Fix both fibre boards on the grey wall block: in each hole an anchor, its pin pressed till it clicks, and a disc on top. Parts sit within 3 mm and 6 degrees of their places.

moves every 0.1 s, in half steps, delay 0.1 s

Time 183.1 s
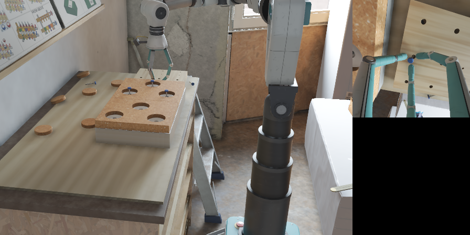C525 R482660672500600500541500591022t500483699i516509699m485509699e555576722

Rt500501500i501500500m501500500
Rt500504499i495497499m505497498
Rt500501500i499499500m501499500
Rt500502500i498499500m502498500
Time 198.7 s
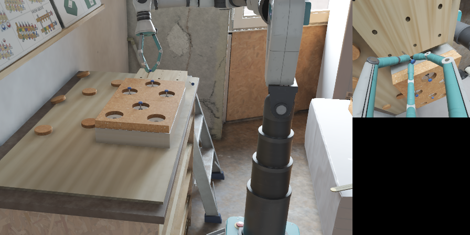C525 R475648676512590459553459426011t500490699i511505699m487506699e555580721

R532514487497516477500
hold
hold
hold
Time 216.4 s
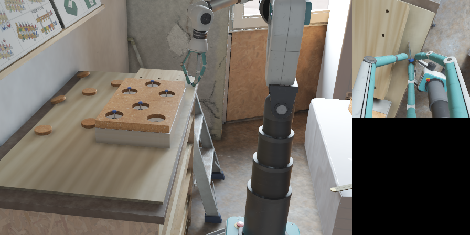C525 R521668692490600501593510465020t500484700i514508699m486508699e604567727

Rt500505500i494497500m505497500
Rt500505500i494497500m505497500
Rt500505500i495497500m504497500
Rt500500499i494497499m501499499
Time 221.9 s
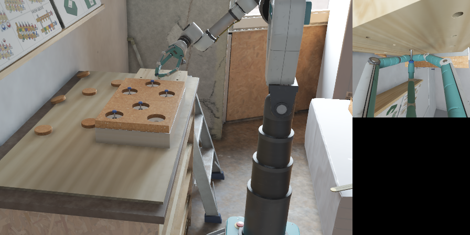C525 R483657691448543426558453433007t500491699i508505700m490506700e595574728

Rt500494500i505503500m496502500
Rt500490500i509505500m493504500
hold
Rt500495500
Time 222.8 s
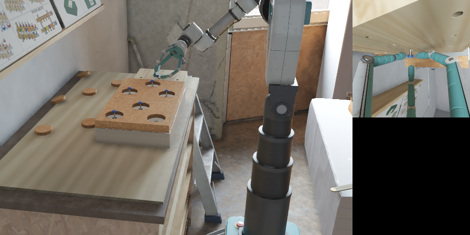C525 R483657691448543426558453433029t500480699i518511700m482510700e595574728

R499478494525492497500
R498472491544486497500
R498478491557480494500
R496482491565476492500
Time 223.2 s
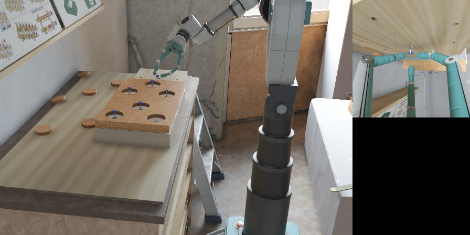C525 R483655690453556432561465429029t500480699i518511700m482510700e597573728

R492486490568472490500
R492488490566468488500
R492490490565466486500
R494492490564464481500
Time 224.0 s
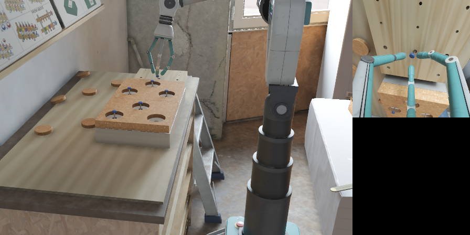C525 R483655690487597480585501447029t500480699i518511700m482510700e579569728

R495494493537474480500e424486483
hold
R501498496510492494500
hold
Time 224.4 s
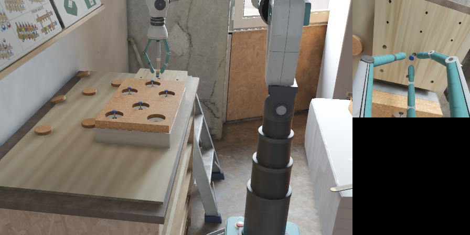C525 R482655691499600499592500460029t500480699i518511700m482510700e564566725

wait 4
R502498498
hold
hold
R503508497
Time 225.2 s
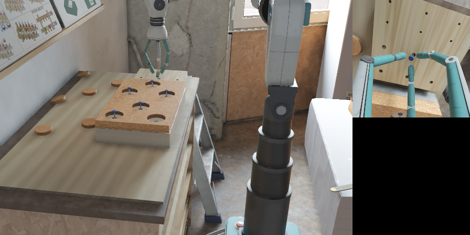C525 R483655691500600500592500461029t500480699i518511700m482510700e563566725

R503518497500502500500
R505526497
R505524497
R505516497
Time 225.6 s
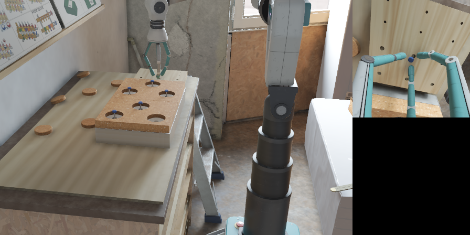C525 R483659691500600500592500460029t500480699i518511700m482510700e563566725

hold
R500500498
Rt500503500i497498499m504498499
Rt500505500i495497499m505497499
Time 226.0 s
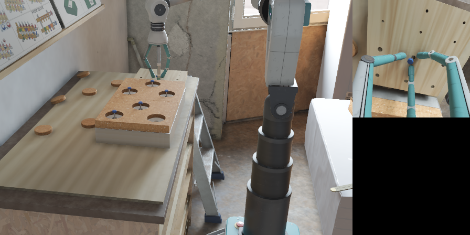C525 R483660691500600500592500460029t500480699i518511700m482511700e563567725

Ri495497500m505497500
Rt500504500i496498500m504498500
Rt500504499i496497499m505497499
Rt500509497i490494496m510494496
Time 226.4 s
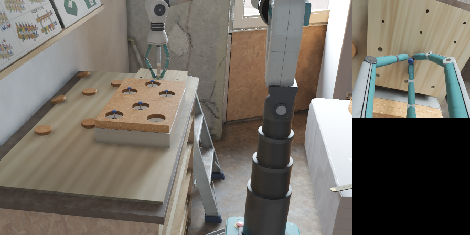C525 R483660691500600500592500460016t500486699i512507699m488507699e563567725

R504498499t500500501i500500501m499500500
R510496502t500498501m497502501
R515496507t500497501i502501501m498501501
R515496507t500505498i494496497m507496498
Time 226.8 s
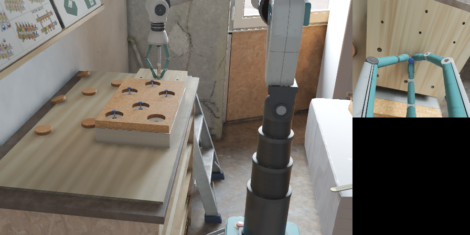C525 R484660691500600500592500460012t500487699i510506700m489506699e563567725

Rt500510497i488493495m513493496
Rt500506498i492495497m508495497
Rt500498501i502501501m498501501
Rt500501499i497499499m503498499
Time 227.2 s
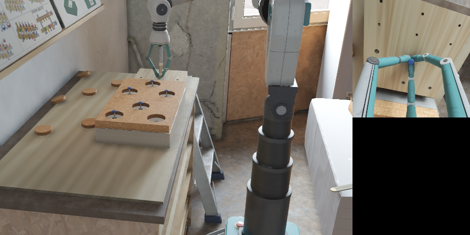C525 R485660692500600500592500460001t500491698i506503697m495503697e565567725

Rt500504499i494497498m505497498
Rt500503499i496498499m504497499
Rt500504499i495497498m505497498
Ri495497498m506497498
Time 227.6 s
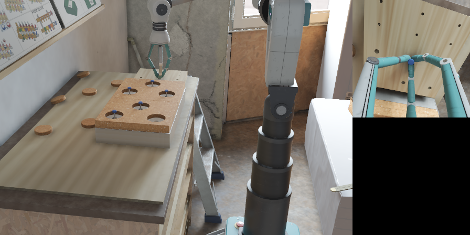C525 R485660692500600500592500460002t500491698i505503698m494503698e565567725

hold
hold
hold
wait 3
R500472498
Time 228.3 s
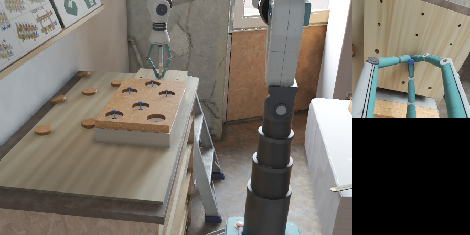C525 R485660692500600500592500460001t500491698i506503698m495503698e565567725

R500448500
R501432504
R502438509
R500458508
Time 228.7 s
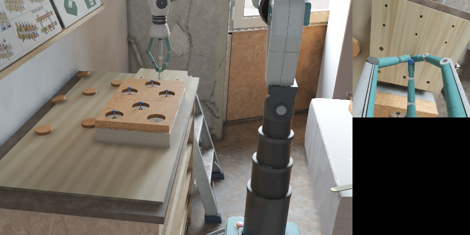C525 R485652693500600500592500460001t500491698i506503698m495503698e566566726

hold
R502494500
hold
hold
R501472484500494500500
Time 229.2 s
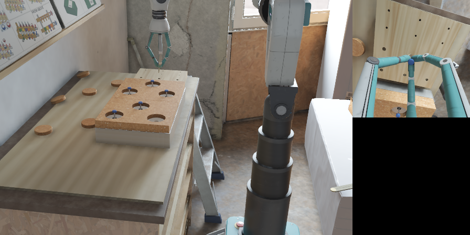C525 R485649694500600500592500460001t500491698i506503698m495503698e567565726

R502448464500486500500
R503440423500468500500e479480493
R505452384502450500500e458478487
R504466360502438500500e441478481
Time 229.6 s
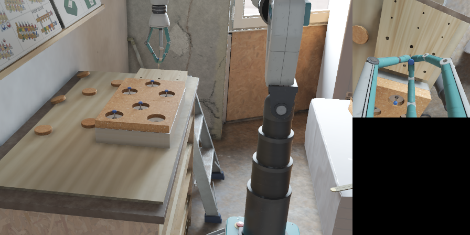C525 R485641686500600499596500471001t500491698i506503698m495503698e565563725

R504472351500434500500e426482471
R505476349498434500500e421482466
R507482348498434500500
R507488348500432500500
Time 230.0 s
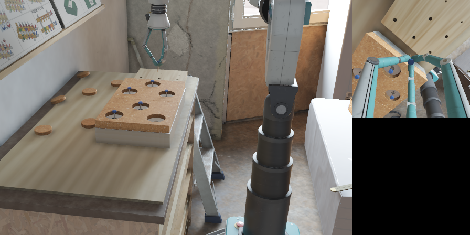C525 R485637660500600500599500511001t500491698i506503698m495503698e552559720

R507494348500432500500
R505498347498432500500i495496498m505496498
R505502349498434500500e405492428
R505502349498434500500e406492418
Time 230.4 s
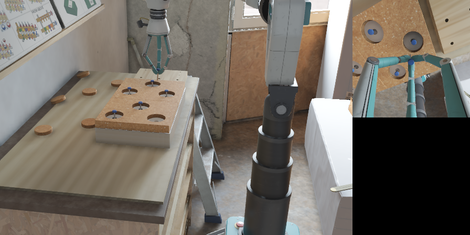C525 R485636634500600500586500551001t500491698i506503698m495503698e534557710

R507504350500434500500e405494403
R507504348500432500500e410498398
R507504348498432500500
R507504350498432500500
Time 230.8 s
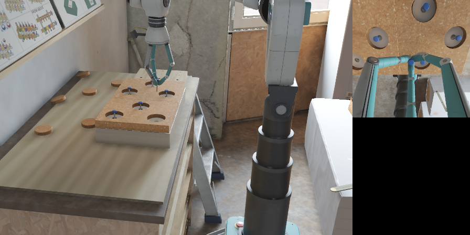C525 R485637611500600501563499578001t500491698i506503698m495503698e516555692

R507504350498434502500
R507504350498434502500
R505506356498436502500
R505518384500448500500
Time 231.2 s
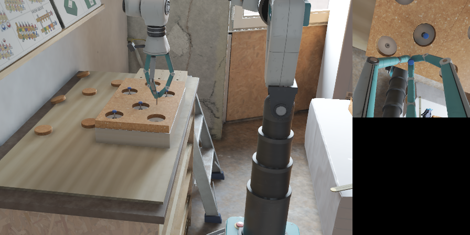C525 R486638584501600500526500597001t500491698i506503698m495503698e502556670

R504528419500464502500
R503524458
R504512482498492502500
R503502497
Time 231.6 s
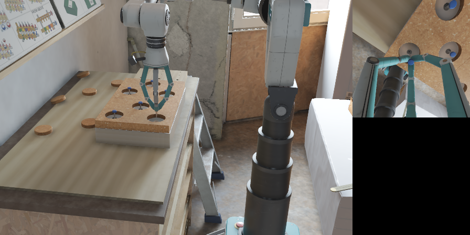C525 R486642567500600501500499600001t500491698i506503698m495503698e496560655

hold
hold
R499508496
R499518496
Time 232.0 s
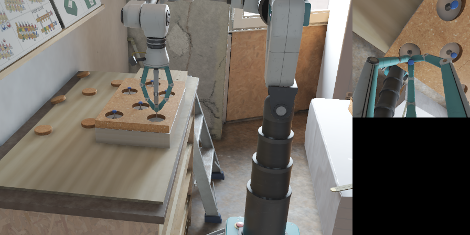C525 R486643567500600500499500600001t500491698i506503698m495503698e496560655

R499526496
R500522498
R500514498
hold
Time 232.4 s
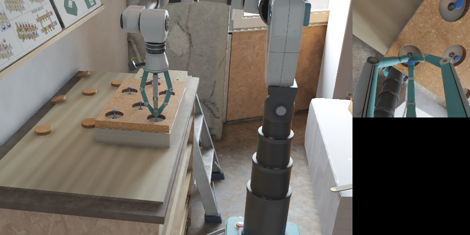C525 R486647567500600500499500600001t500491698i506503698m495503698e496562654

hold
hold
R503508497
R503516497
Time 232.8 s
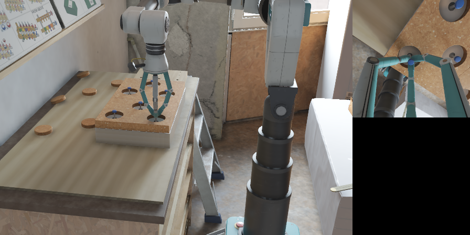C525 R486647567500600500499500600001t500491698i506503698m495503698e496563654

R503516497
Re500496498
hold
hold
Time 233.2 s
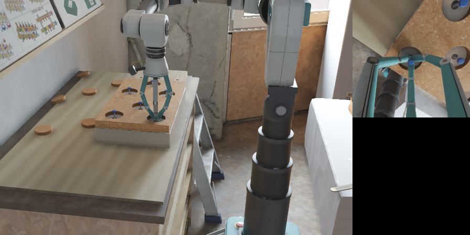C525 R486650567500600500499500600001t500491698i506503698m495503698e496564654

hold
hold
hold
Rt500502500i497498499m503498499
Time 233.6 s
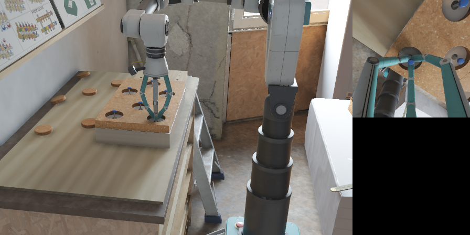C525 R486650567500600500499500600001t500491698i506503698m495503698e496563654

Rt500501500i500500501m500500501
Rt500499500i501501500m499501500
Rt500498500i501501500m499501500
Rt500497499i502501499m498501499
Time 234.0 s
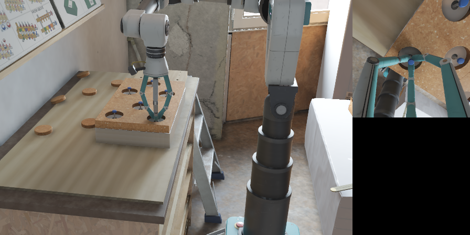C525 R486650567500600500499500600003t500491698i506503698m494503699e496563654

Rt500497500i503501500m497501500
Rt500496500i505503500m494503500
Rt500497501i505503501m494504501
Rt500497501i504503501
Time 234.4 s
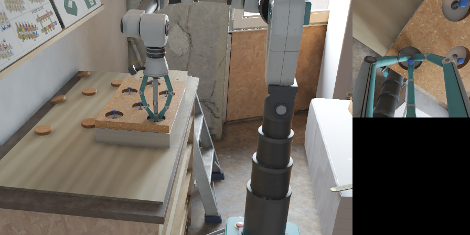C525 R486650567500600500499500600011t500487698i510505698m491505698e496563654

Rt500498501i503502501m497502501
hold
hold
R500478498498500500500
R500458498494500501500
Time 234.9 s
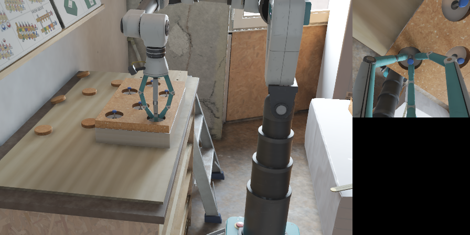C525 R486650567500600500500500600020t500484699i514508699m486508699e496563654

R500446500478500499500
R503452503463500500500
R503466505459500499500
R501478504466500499500
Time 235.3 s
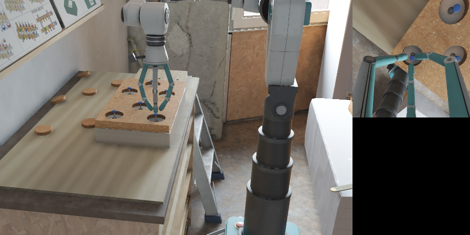C525 R486642566500599485500515599020t500484699i514508699m485508699e498562662

R500488500480500500500
hold
hold
hold
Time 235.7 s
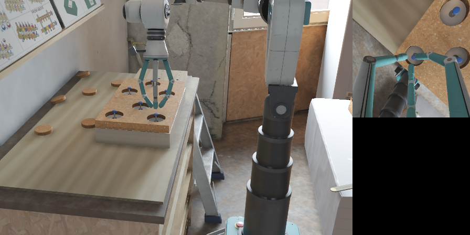C525 R485639566500596473499527596020t500484699i514508699m485508699e502566672

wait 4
R503500497
hold
hold
Rt500505501i499500502m501500501
Rt500524502i495500507m504497506
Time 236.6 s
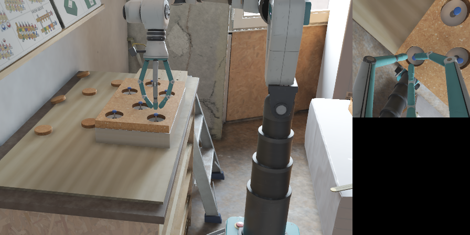C525 R486640566500596473500527596020t500484699i514508699m485508699e502566672

Rt500556496i488498511m510493511
Rt500579479i487499510m510493511
Rt500566473i487498505m510493505
Ri490497501m508495501
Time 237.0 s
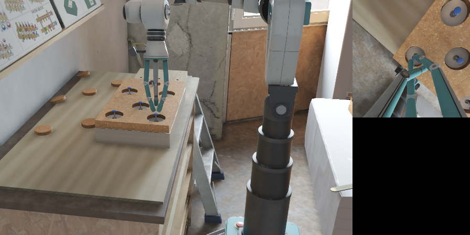C525 R486640566500596473500527596028t500541696i506508711m491504711e502566672

Rt500511492m506497500
Rt500498502m505499499
Rt500481512i498496490m502501491
Rt500452524i506496466m496506467
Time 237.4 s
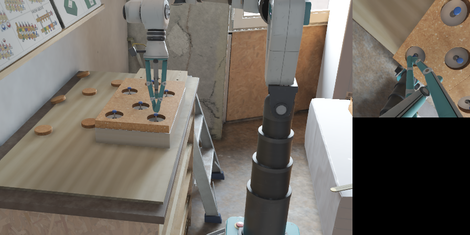C525 R486640566500596473500527596045t500575676i499508713m499497712e502566672

Rt500435522i514501443m488511444
Rt500448510i512500446m485513449
Ri510503467m488511474
Ri503502488m497506490
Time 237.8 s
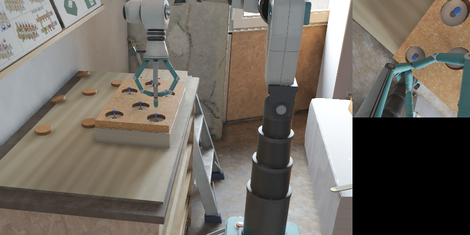C525 R486640566500596473500527596008t500510699i509506653m490504653e502566672

Rt500495500i504502497m497502496
Rt500497500
R502506498
R502520500
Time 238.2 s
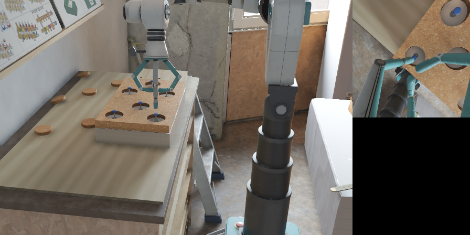C525 R486640566500596473500527596008t500501699i513508647m486507647e502566672

R502532500
R502540500
R502546498
R503550497
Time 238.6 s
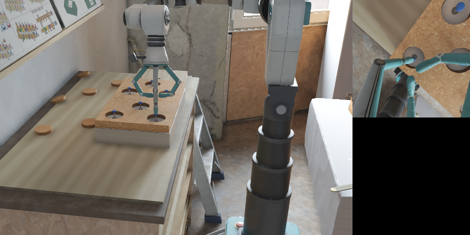C525 R486645566500596473500527596008t500500699i513508646m486507646e502569672

R503558497
R502562500
R500558500
Rt500500502
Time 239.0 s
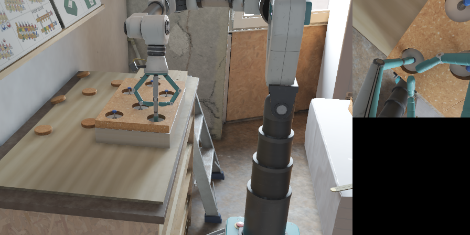C525 R486652565500596472499528596009t500502697i513508646m486507646e502573672

R502536502t500500502
Rt500501502
hold
Rt500500503
hold
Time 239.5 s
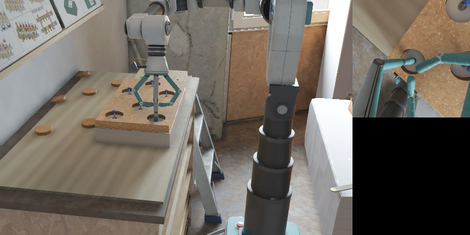C525 R486652565499596472499528596010t500502697i513508646m486507646e502574672

hold
R501510504t500498504
R499484504
R489454504t500497504
R471432502
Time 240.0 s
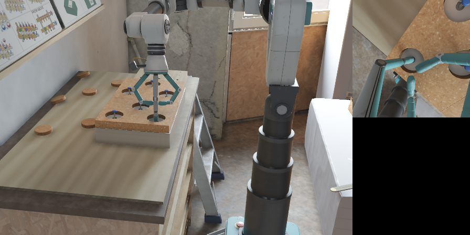C525 R486651566500596473500527596008t500500701i513508646m486507646e502573672

R437436507t500500499
R403460511t500501498
R378480516t500501498
R371488517
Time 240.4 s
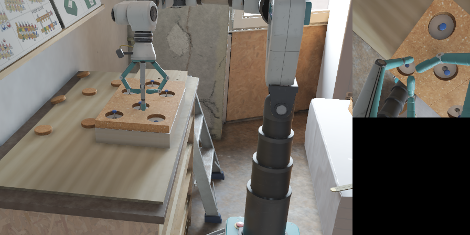C525 R473641568500596473500527596008t500500700i513508646m486507646e502569671

R386490514e488498471
R410494511
R443506506
R475524501
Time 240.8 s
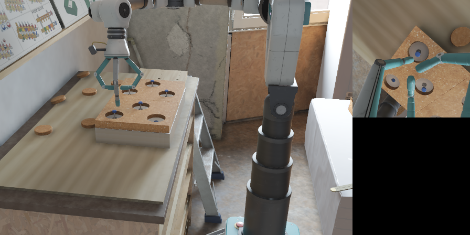C525 R453640571501596473500527596008t500500700i513508646m486507646e500569666

R496538499
R502544498
R502548498
R500554498
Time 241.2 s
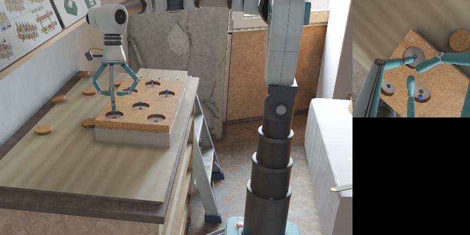C525 R451646571500596473499527596009t500499700i513508646m486507646e499572665

R500560498
R502568502
R500550500
hold
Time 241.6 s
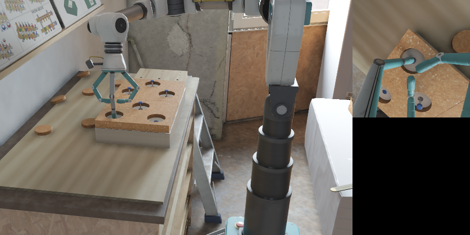C525 R451652570500596472499528596009t500501698i513508646m486507646e499576665

hold
R502514502
R501494504
R501496504t500500502
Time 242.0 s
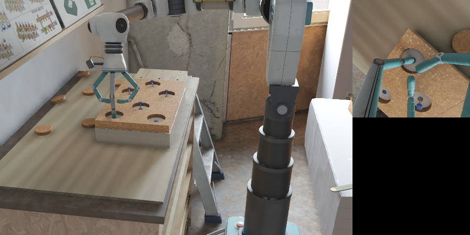C525 R451652570499596472499528596008t500500698i513508646m486507646e500576665

R501506504
R503522503
R503538503t500502500
R502540502
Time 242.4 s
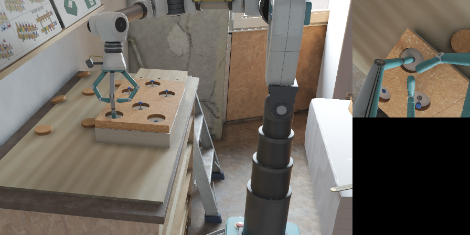C525 R451651571500596472499528596009t500499700i513508646m486507646e500576665

hold
hold
R501508506t500502501
R505478507
